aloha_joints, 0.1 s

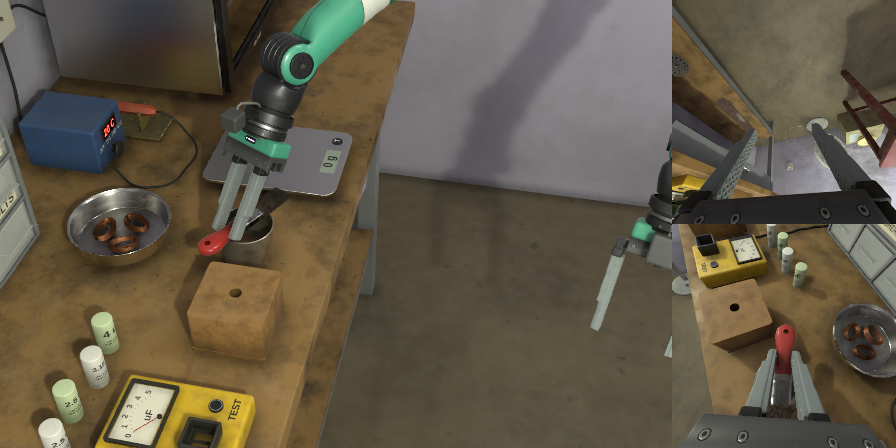R joints 23 14 53 13 -33 159, 422 -342 920, 56 -10 -82, -17 -98 0, 21. L joints 0 -6 77 0 -42 0, 330 199 902, 48 0 -88, 0 100 0, 80. Torso joints 532. Base. Camera 1117 214 1711, -65 -36 -67, -48 88 0
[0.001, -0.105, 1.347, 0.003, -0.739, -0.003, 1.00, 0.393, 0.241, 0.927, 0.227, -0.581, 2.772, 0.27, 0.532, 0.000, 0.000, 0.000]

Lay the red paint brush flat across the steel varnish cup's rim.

[0.000, -0.105, 1.346, 0.002, -0.739, -0.002, 1.00, 0.391, 0.250, 0.903, 0.225, -0.569, 2.772, 0.00, 0.532, 0.000, 0.000, 0.000]
